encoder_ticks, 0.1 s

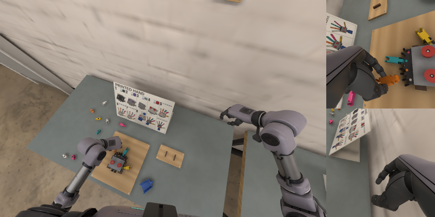R joints 3 51 135 66 -83 -6, 420 -302 299, 0 -1 -100, 71 70 -1, 13, tips 15 27 124, 22 66 125, 5 44 74, -11 40 66, -27 38 59. L joints -35 32 131 39 -76 -53, 231 325 69, -3 29 -96, -34 90 28, 4, tips 14 -33 124, 22 -59 125, 5 -44 63, -12 -42 56, -28 -40 51. Torso joints 604. Base. Camera 218 6 843, 39 4 -92, 11 -99 0
2086,2623,3580,2795,1108,1984,13,15,27,124,22,66,125,5,44,74,-11,40,66,-27,38,59,1653,2411,3539,2493,1188,1449,4,14,-33,124,22,-59,125,5,-44,63,-12,-42,56,-28,-40,51,604,0,0,2048

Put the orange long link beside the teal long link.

2087,2618,3580,2794,1105,1983,14,15,27,124,22,66,125,5,44,74,-11,40,66,-27,37,59,1690,2300,3521,2451,1082,1265,0,18,-46,120,21,-46,120,5,-44,63,-12,-43,55,-28,-41,51,604,0,0,2048
